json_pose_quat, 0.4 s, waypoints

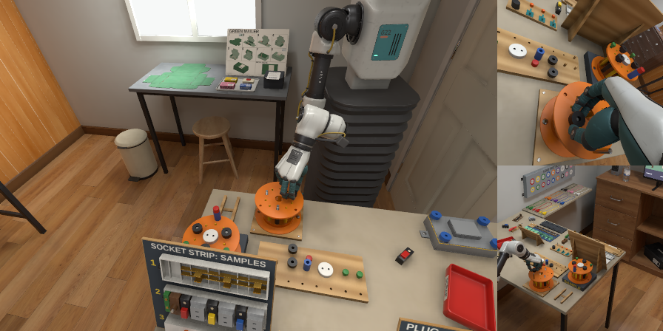R 438 -311 114, 0 2 -100, 82 -57 -1, 19, tips 15 30 124, 24 64 125, 6 65 125, -10 43 56, -22 42 51. Base. Camera 978 -398 685, -76 -6 -65, -5 100 -4
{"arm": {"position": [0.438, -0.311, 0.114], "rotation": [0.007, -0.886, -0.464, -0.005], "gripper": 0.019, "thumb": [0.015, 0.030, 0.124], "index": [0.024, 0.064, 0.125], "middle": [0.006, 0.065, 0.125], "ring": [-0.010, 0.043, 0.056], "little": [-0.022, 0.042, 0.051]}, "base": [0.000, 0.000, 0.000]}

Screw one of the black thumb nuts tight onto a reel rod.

{"arm": {"position": [0.440, -0.313, 0.114], "rotation": [0.001, -0.999, -0.038, 0.002], "gripper": 0.004, "thumb": [0.016, 0.046, 0.119], "index": [0.023, 0.057, 0.123], "middle": [0.006, 0.058, 0.122], "little": [-0.021, 0.042, 0.051]}}
